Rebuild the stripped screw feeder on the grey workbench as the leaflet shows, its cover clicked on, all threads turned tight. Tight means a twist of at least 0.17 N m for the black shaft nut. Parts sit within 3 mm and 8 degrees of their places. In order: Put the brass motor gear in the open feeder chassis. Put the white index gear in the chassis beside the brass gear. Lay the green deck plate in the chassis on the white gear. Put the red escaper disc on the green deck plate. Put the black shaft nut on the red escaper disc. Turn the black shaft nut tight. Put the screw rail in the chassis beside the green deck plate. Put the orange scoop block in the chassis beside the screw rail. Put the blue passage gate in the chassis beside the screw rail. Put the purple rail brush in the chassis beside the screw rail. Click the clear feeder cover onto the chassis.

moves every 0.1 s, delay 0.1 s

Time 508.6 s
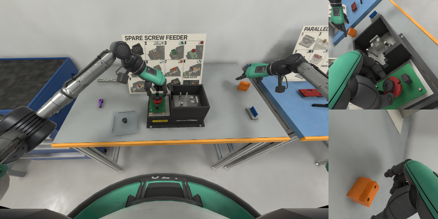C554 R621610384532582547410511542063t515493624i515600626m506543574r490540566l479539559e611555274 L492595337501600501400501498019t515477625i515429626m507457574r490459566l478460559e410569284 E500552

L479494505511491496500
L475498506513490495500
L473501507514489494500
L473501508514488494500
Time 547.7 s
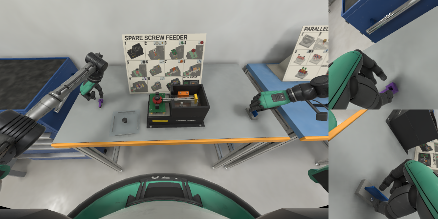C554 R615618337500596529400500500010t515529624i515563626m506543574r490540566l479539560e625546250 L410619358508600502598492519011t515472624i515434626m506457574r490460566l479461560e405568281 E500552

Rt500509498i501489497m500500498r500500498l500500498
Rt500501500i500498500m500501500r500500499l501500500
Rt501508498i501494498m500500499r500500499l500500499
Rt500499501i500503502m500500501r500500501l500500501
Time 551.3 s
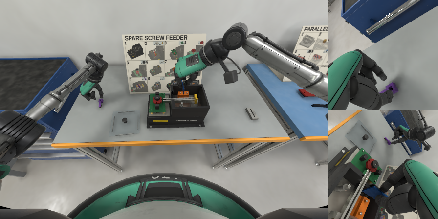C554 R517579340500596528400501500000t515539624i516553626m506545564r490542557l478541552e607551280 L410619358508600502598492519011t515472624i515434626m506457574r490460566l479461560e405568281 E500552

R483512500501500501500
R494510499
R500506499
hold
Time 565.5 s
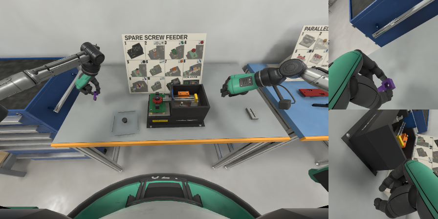C554 R574598344508590543400506505006t515532624i515562626m507544574r491540566l478539560e626543249 L411610357508600501598492519007t515469624i515439626m506455563r490458556l478458551e396548284 E500552

Le504516497
hold
hold
hold
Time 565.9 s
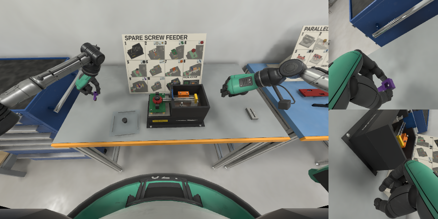C554 R574598344508590543400506505006t515532624i515562626m507544574r491540566l478539560e626543249 L411610357508600501598492519007t515469624i515439626m506455563r490458556l478458551e398554283 E500552

hold
L501499500500501500500
L505499500500504500500
L511499500500509500500
L518499499500514500500
L523498499500519500500
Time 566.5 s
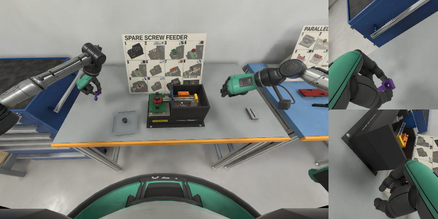C554 R574598344508590543400506505006t515532624i515562626m507544574r491540566l478539560e626543249 L414610357508600501599492510007t515469624i515439626m506455563r490458556l478458551e397554283 E500552

L529497498500525500500
L535495496500530500500e496503495
L540493494500536499500e495504494
L544490492500542499500e493502492
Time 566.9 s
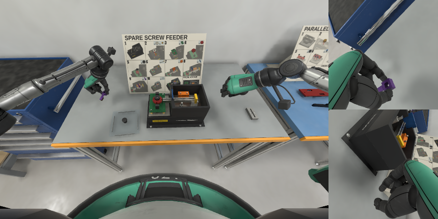C554 R574598344508590543400506505006t515532624i515562626m507544574r491540566l478539560e626543249 L425608356508600498597492478007t515469624i515439626m506455563r490458556l478458551e396554282 E500552

L546486490500547500500e492500491
L544484488500548500500e492500491
L541484487499548500500e491501490
L538483487499547499500e492501490
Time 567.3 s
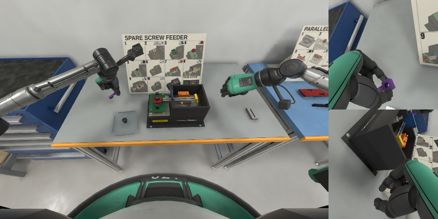C554 R574598344508590543400506505006t515532624i515562626m507544574r491540566l478539560e625543249 L444603352505600493564491424007t515469624i515439626m506455563r490458556l478458551e393555279 E500552

L535482487500546499500e493500491
L531483487500545499500e494501492
L528483487500543500500e496502495
L526483487500541499500e500502498
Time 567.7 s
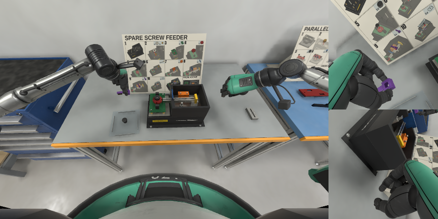C554 R574598344508590543400506505006t515532624i515562626m507544574r491540566l478539560e626543249 L459596346500600490503490400007t515469624i515439626m506455563r490458556l478458551e391555275 E500552

L524483488500539499500e501502500
L523483489499538499500e504502504
L521484489499536499500e507503507
L520483490500534499500e509503509
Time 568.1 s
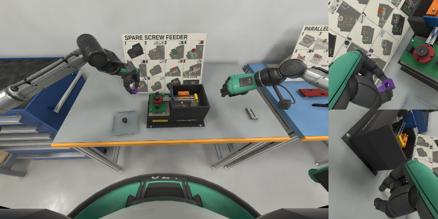C554 R574598344508590543400506505006t515532624i515562626m507544574r491540566l478539560e626543249 L469589341495600492448491415007t515469624i515439626m506455563r490458556l478458551e391556275 E500552

L519484490500533500500e511502511
L519484490500532500500t502489497r500499500e514501514
L518484490500530500500
L516486491499528500500
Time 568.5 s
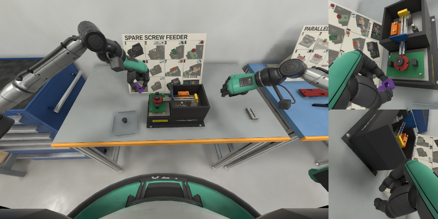C554 R574598344508590543400506505006t515532624i515562626m507544574r491540566l478539560e626543249 L477582337492600496414491449007t515469624i515439626m506455563r490458556l478458551e396557280 E500552

L515486492499526500500
L513488493500522500500
L511490494500518500500
L508492495500513500500
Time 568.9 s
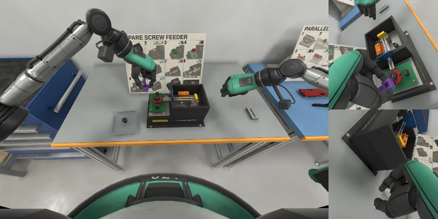C554 R574598344508590543400506505006t515532624i515562626m507544574r491540566l478539560e626543249 L483576333491600499402491485007t516469624i515439626m506455563r490457556l478458551e402556286 E500552

L505494496500509499500
hold
hold
L500500500
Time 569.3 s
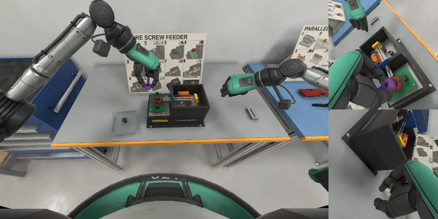C554 R574598344508590543400506505006t515532624i515562626m507544574r491540566l478539560e626543249 L486574332492600500400492499007t516469624i515439626m506455563r490457556l478458551e404556288 E500552

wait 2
L500497500
L500493500
L506488499
L514483498500500501500
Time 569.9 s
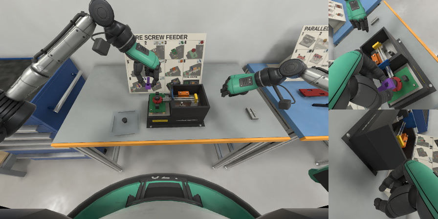C554 R574598344508590543400506505006t515532624i515562626m507544574r491540566l478539560e626543249 L486573332492600500400492498007t516469624i515439626m506455563r490457556l478458551e405555288 E500552

L528483497
L541487496
L548498496
L547512496
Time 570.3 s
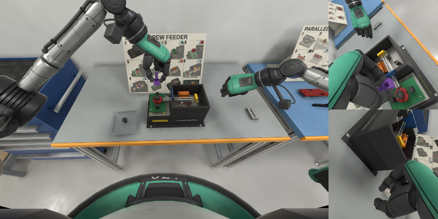C554 R574598344508590543400506505006t515532624i515562626m507544574r491540566l478539560e626543249 L496567331491600500400491498007t516469624i515439626m506455563r490457556l478458551e413552295 E500552

L541527496
L533538497
L524542498
L516541498
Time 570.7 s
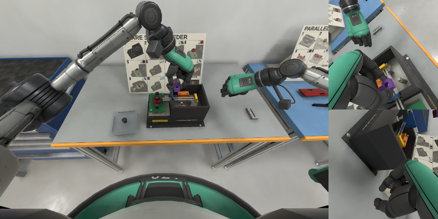C554 R574598344508590543400506505006t515532624i515562626m507544574r491540566l478539560e625543249 L514576329490600500400490498007t516469624i515439626m506455563r490457556l478458551e424556298 E500552

L509532498
L504520499
L501510500500500500500e498501499
hold
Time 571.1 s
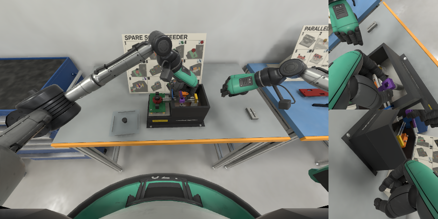C554 R574598344508590543400506505006t515532624i515562626m507544574r491540566l478539560e625543249 L519589329491600500400491498007t516469624i515439626m506455563r490457556l478458551e427561296 E500552

hold
hold
hold
L501501501502501499500
L501502501503502498500
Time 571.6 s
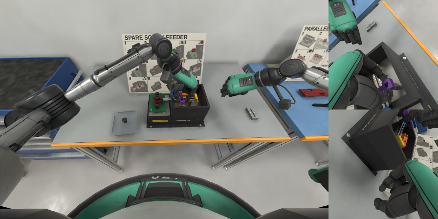C554 R574598344508590543400506505006t515532624i515562626m507544574r491540566l478539560e626543249 L519590329491600500400491498007t516469624i515439626m506455563r490457556l478458551e426561296 E500552

L501502501502502498500
L501502500
L500503500
L500505500
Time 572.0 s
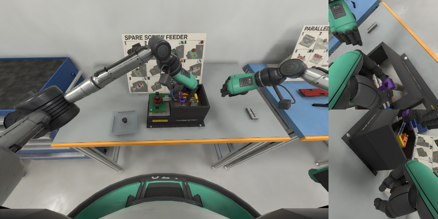C554 R574598344508590543400506505006t515532624i515562626m507544574r491540566l478539560e626543249 L519591329493600502400493500007t516469624i515439626m506455563r490457556l478458551e426562296 E500552

L500506500
L500506500
L500505500
L500505500
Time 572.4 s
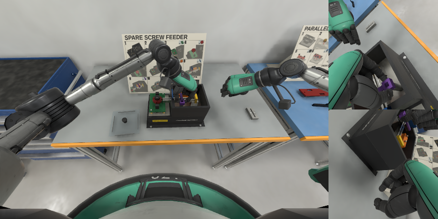C554 R574598344508590543400506505006t515532624i515562626m507544574r491540566l478539560e625543249 L519594329493600502400493500007t516469624i515439626m506455563r490457556l478458551e426563295 E500552

L500505500
L499504500
Lt500489497
hold
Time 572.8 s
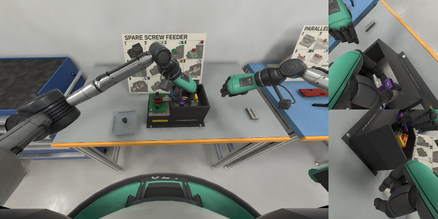C554 R574598344508590543400506505006t515532624i515562626m507544574r491540566l478539560e625543249 L519596329493600503400493500007t516469624i515439626m506455563r490457556l478458551e426564295 E500552

hold
Lt500492498i501508498
Lt500498499i500502499
Lt500501500i500499500
Lt500501500i500499500
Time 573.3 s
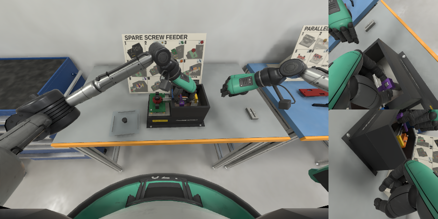C554 R574598344508590543400506505006t515532624i515562626m507544574r491540566l478539560e625543249 L519596329493600503400493500008t515469624i515438626m506455563r490457556l478458551e426564295 E500552

Lt500502500i500498500
Lt500503500i499498500
Li499497500
Lt501501500i500497500m500500502r500501501l500501501
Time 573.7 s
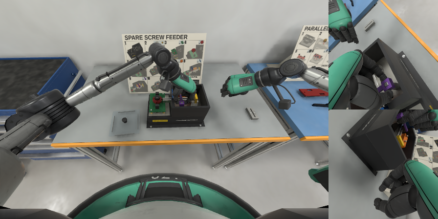C554 R574598344508590543400506505006t515532624i515562626m507544574r491540566l478539560e626543249 L519596329493600502400493500011t515472624i515436626m506455563r490457556l478458551e426564295 E500552

Lt500499500m500499504r500500503l500500503
hold
L500499499m500500502r500500503l500500502
Lm500503505l501502503
